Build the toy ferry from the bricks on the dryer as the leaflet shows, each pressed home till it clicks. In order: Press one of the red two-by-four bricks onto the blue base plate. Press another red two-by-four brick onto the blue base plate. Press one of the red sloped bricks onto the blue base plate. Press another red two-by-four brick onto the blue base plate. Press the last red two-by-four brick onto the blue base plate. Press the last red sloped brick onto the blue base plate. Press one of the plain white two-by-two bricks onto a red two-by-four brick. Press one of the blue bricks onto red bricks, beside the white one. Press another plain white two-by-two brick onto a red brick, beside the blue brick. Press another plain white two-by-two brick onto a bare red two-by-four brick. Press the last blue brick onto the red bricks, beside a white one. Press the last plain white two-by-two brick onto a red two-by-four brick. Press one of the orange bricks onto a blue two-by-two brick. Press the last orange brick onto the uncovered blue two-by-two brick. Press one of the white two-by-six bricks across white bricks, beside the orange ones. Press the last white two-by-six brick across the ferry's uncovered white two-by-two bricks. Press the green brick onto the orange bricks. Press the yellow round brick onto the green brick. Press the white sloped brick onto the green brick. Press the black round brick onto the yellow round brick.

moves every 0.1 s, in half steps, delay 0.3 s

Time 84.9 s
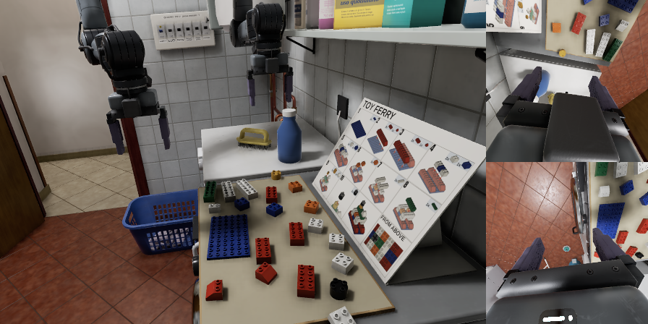C524 R439562415500600500599500515094e393507493 L516552468500600500401500485094e499506557

hold
B500499502
B501498507
B501495513
B502492520
B503490527
B504488533
B504485539
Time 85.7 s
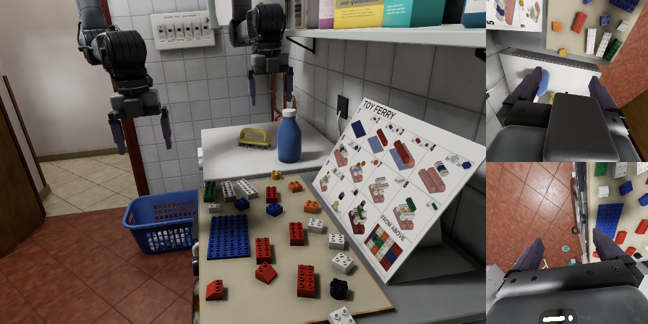C524 R440562414500600500599500517094e392507492 L516552469500600500401500483094e497506557

B504483545
B505481550
B507480555
B507478560
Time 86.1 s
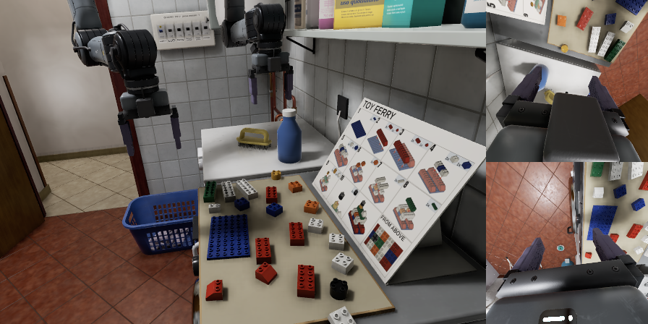C524 R448562412500600500596500528094e391507482 L517552475500600500404500472094e486506561

B507476565
B508474569
B509473573
B509472576
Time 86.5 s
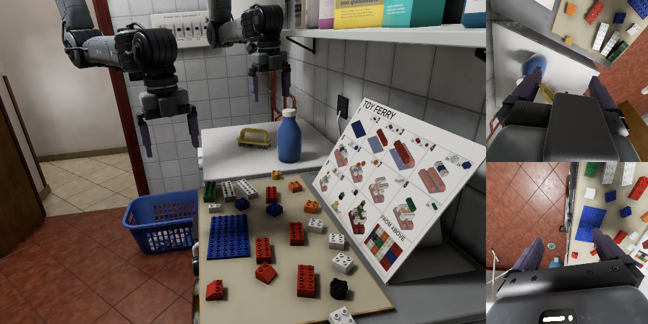C524 R458562411500600500591500542094e392507473 L517552484500600500409500458094e476506564

B509471579
B510470581
B510470582
B510470583
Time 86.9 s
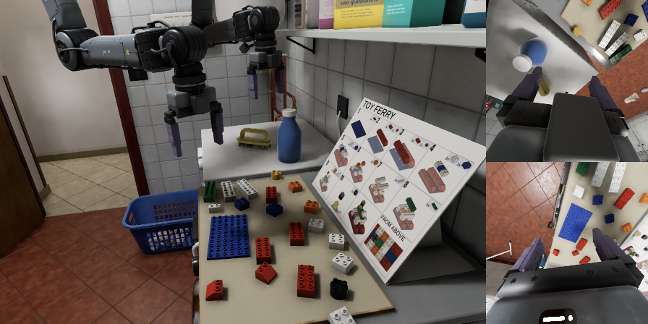C524 R475562412500600500577500564094e396507453 L514552497500600500423500436094e451506564

B510469584
B510469583
B510469583
B510470582
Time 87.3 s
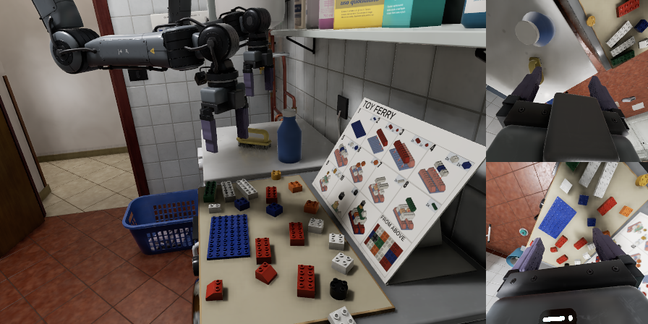C524 R490562417500600500561500579094e402507441 L509552508500600500439500421094e435506561

B510470581
B510471578
B509472576
B508474572
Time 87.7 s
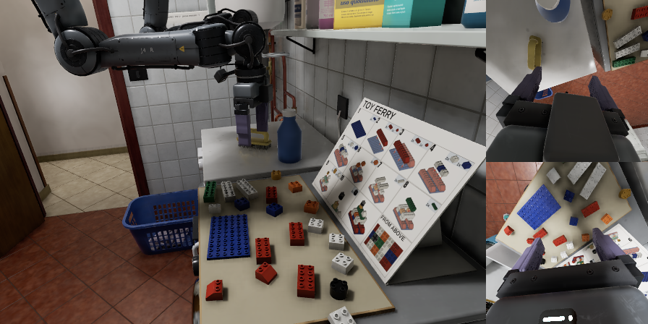C524 R504562426500600500539500592094e414507428 L500552519500600500461500408094e416506551

B508475569
B508476565
B507477560
B506479555
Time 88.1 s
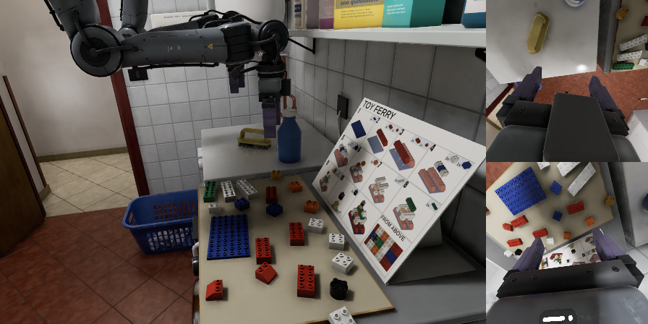C524 R516562437500600500517500599094e427507418 L490552527500600500483500401094e400506539

B505481550
B505484545
B504486539
B504488533
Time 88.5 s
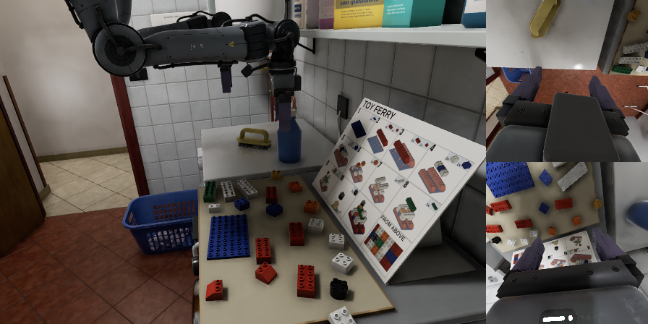C524 R523562448500600500498500600094e439507412 L481552531500600500502500400094e390506526

B503490526
B502492520
B501495514
hold
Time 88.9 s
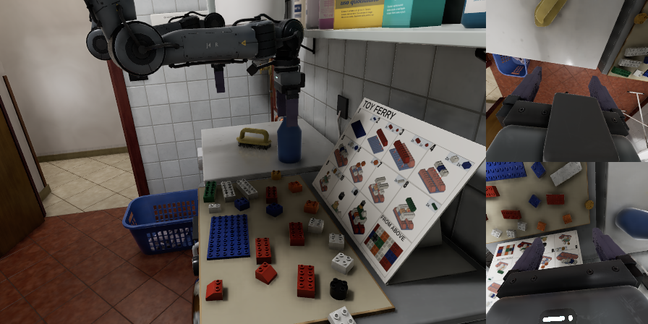C524 R526562456500600500486500599094e448507410 L474552533500600500514500401094e385506517

hold
hold
hold
hold
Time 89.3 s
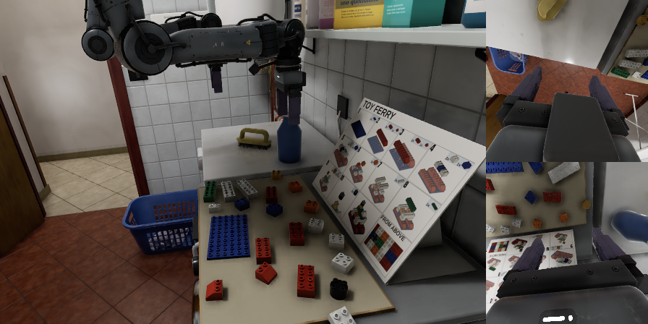C524 R527562459500600500482500598094e451507410 L472552534500600500518500402094e384506514

R506498499499498496500
R520494497498492490500
R540490496497484482500
R556484494497478474500
R566478493496470468500
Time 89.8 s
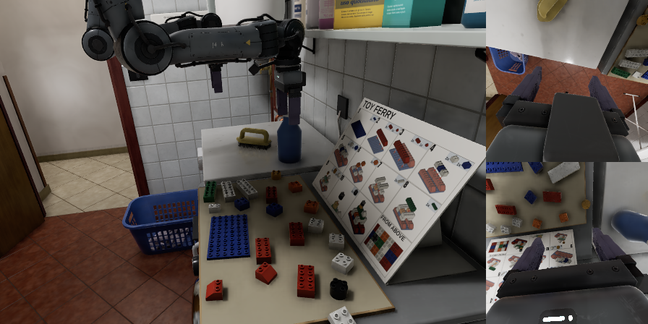C524 R528562458501600500481500598094e451507409 L472552534500600500518500402094e384506514

R569474497495462464500e545488443
R568470499496454462500e554482430
R559474495495448466500e555476424
R543482491495444472500e556468420
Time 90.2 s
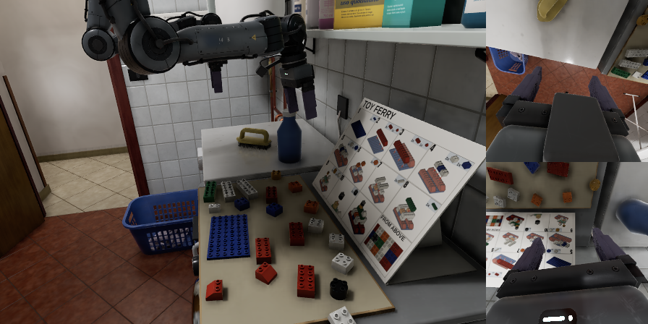C524 R539559457519598498466508594094e457507402 L472552534500600500518500402094e384506514

R522492482493442479500e555460416
R501504465489440488500e549452411
R482518445487442499500e546444412
R466528422486448510500e540438413
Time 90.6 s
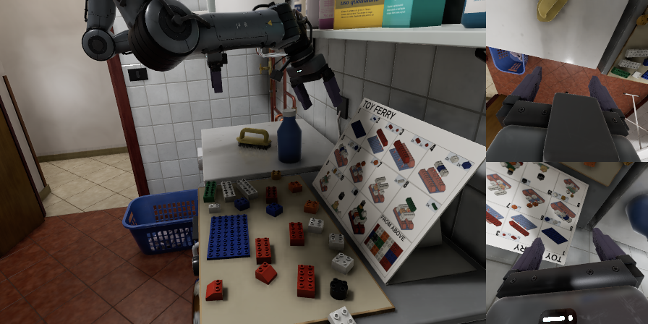C524 R551554456543590507438524574094e469501386 L472552534500600500518500402094e384506514

R451534399482454519500e532436417
R441532381480462526500e524436426
R434526372481470530500e518438431
R434518370481480532500e511442439
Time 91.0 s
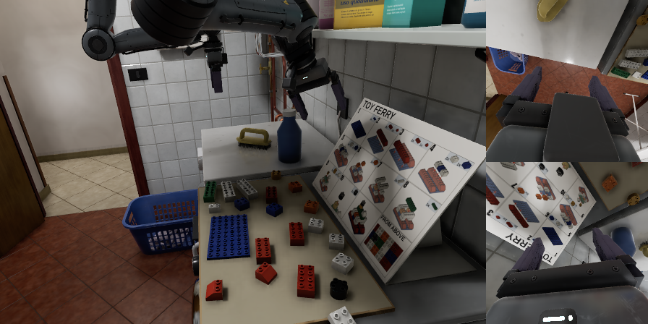C524 R548557445540590516414532539094e479489366 L472552534500600500518500402094e384506514

R438510378481486532500e506450451
R444502395484492527500e503458462
R456498418487496522500e501466471
R469498444491498515500e502478483
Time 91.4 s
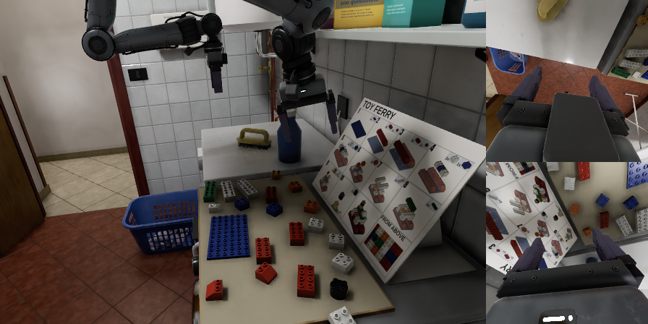C524 R533563414515599508402514513094e482473348 L472553534500600500518500402094e384506514

R485498473494498508500
R494500491
hold
hold
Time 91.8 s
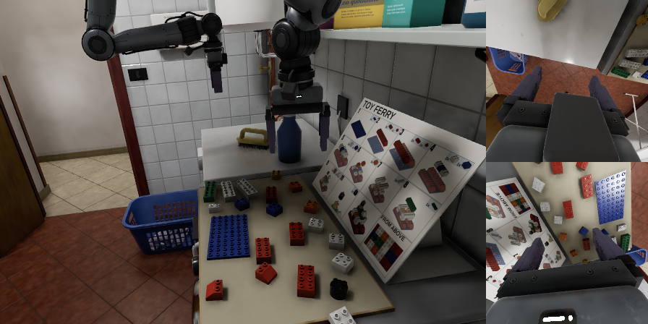C524 R524562399502600501400502509094e482468344 L472552534500600500518500402094e384506514

hold
R500504500 L500506500
R500516500e498516499 L500516500e500514500
R500530500e500532498 L500530500e500532500
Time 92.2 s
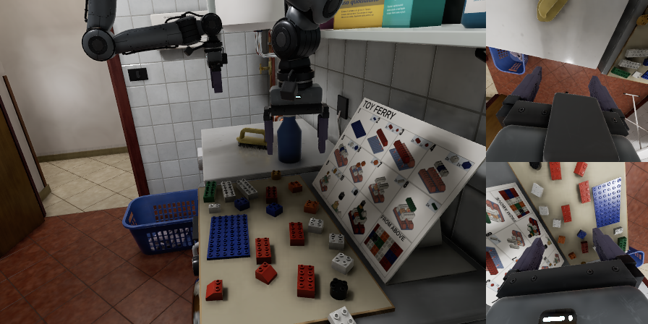C524 R524562398500600500400500508094e482468344 L472552534500600500518500402094e384506514

R500542500e500542500 L498540500e500542500
R500548500e498544500 L500548500e500542500
R500552500e499544502 L500552500e500540498
R500544500e500540500 L500544500e500540500
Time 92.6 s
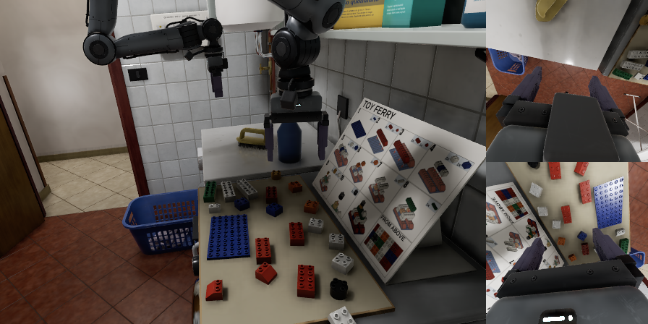C524 R524569398500600500400500508094e482474344 L472559534500600500518500402094e384512514

R500540500e500540500 L500540500e500540500
R500536500e500540498 L500538500e500540500
R500538500e500540498 L500538500e500540500
R500538500e500538498 L500538500e500540500
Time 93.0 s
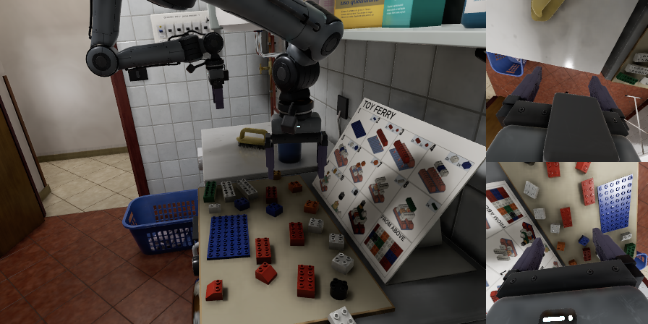C524 R524579398500600500400500508094e482483344 L472569534500600500518500402094e384521514

R500542500e500540500 L500540500e500540500
R500542500e500540500 L500540500e500540500
R500540500e500540498 L500540500e500540500
R500538500e500540498 L500538500e500540500
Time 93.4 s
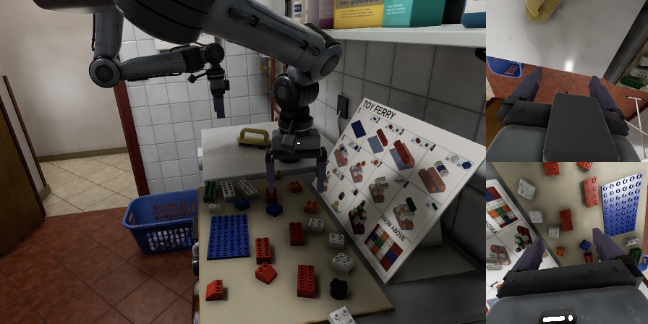C524 R524588398500600500400500508094e482492344 L472578534500600500518500402094e384529514

R500536500e500538498 L500536500e500540500
R500528500e501536496 L500528500e502540501
R500514500e501522496 L502516500e502528501
hold
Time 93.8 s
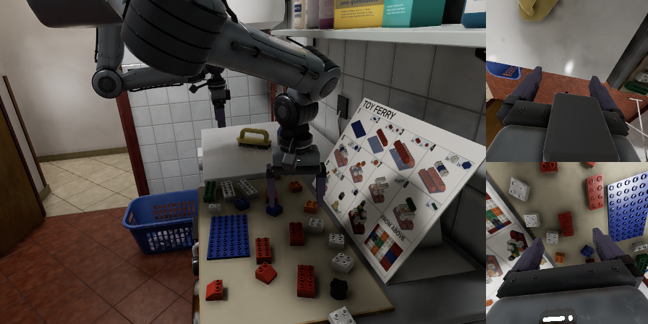C524 R524596398500600500400500508094e482501344 L472586534500600500518500402094e384538514

hold
hold
L498502500
R500502500
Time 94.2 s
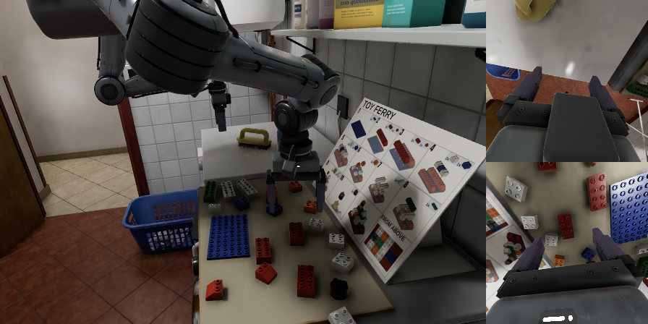C524 R524598398500600500400500508094e482504343 L472588534500600500518500402094e384542514

R502508500500500500460
R502520500502500501460
R500532500502502501460
R500542500
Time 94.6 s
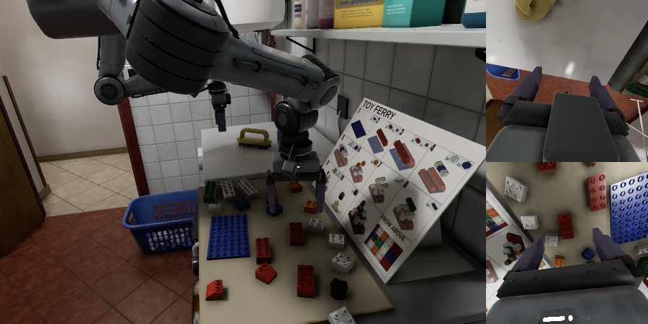C524 R524599398500600500400500508094e482504344 L472588534500600500518500402094e384542514

R500544500
R500536500
R500522500500500498465
hold
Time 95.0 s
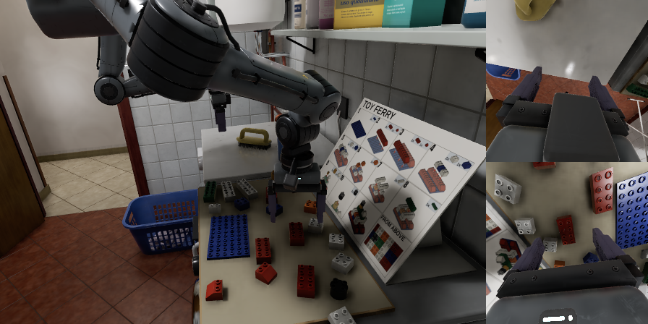C524 R524606398499600501400499509087e482506345 L472588534500600500518500402094e384542514

R500502500
hold
hold
R500514500
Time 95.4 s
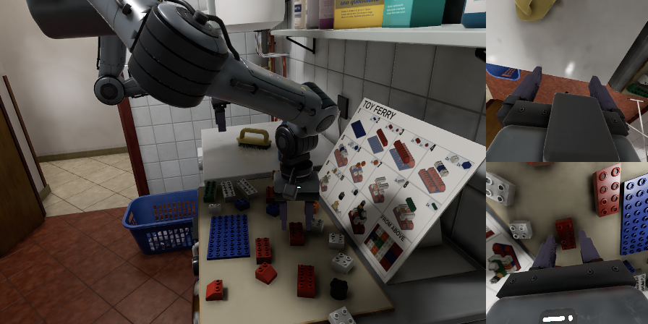C524 R524610398500600500400500509045e481508347 L472588534500600500518500402094e384542514

R500528500
R499530502
R500522502
hold
hold
